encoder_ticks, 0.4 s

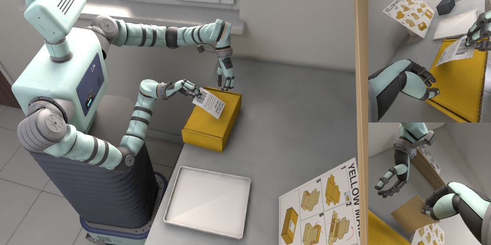R joints 38 -8 -64 94 -46 -109 104, 446 93 162, 91 -20 -37, 36 -8 93, 0, tips 13 34 104, 17 43 104, 3 42 105. L joints 54 43 -21 94 111 -111 35, 524 173 136, -24 -4 -97, -67 73 14, 12, tips 12 -27 105, 18 -52 106, 3 -52 105. Torso joints 240. Base. Camera 615 -694 952, -19 63 -76, 98 18 -9
2485,1955,1317,3117,1528,804,3230,0,13,34,104,17,43,104,3,42,105,2664,2540,1814,3119,3306,785,2445,12,12,-27,105,18,-52,106,3,-52,105,240,0,0,2048

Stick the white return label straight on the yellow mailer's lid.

2502,1984,1258,3048,1567,739,3361,0,14,44,100,17,38,102,4,39,103,2663,2540,1814,3119,3305,785,2445,13,13,-27,105,18,-52,106,3,-52,105,240,0,0,2048
